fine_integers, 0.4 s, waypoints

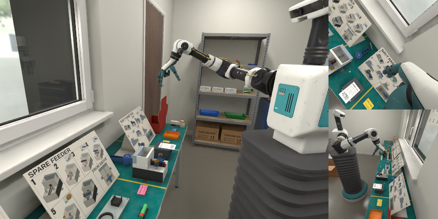R 362 -598 1285, -24 1 -97, 96 -12 -24, 96, tips 15 -12 123, 24 105 124, 6 106 125, -10 40 66, -22 39 59. Base. Camera 619 530 1424, -19 -94 -27, -98 19 4
36174,-59804,128518,-22221,-19618,2655,9600,1505,-1228,12299,2377,10540,12434,616,10630,12534,-976,3992,6605,-2161,3858,5934,0,0,0

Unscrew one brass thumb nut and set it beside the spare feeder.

41239,-56004,113207,-22813,-18869,3511,9600,1492,-1200,12307,2312,10562,12425,593,10631,12533,-979,4001,6597,-2148,3855,5921,2,9,3
